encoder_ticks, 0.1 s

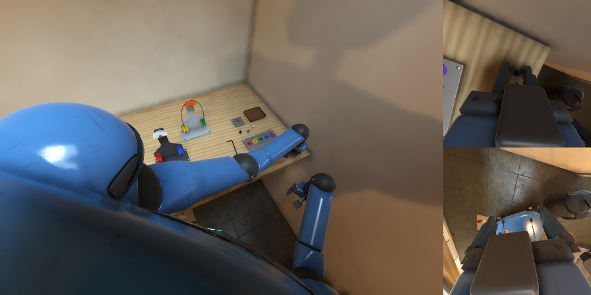R joints -9 8 98 0 -103 19, 490 -148 772, 5 1 -100, -17 -99 -2, 94. L joints -22 46 44 0 -66 0, 720 -38 819, 36 -15 -92, -37 -93 0, 32. Torso joints 629. Camera 92 38 1545, 49 30 -82, 53 -85 0
1941,2141,3168,2046,870,2267,94,1803,2566,2547,2053,1292,2042,32,629

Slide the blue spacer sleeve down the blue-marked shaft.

1941,2141,3168,2046,870,2267,94,1803,2566,2547,2053,1292,2042,0,629
